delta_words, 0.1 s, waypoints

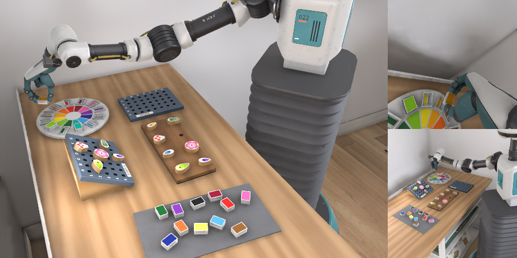R -489 624 1035, 0 100 0, -100 0 3, 28, tips 15 26 124, 23 69 125, 6 68 125, -10 43 56, -22 42 51. Base. Camera 703, 1 58 81, 100 -1 0

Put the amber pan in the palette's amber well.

R left 1 down 34 away 1 tipaway 0 close 15t501511497i500496499m500494498r500500500l500500500 B500500500
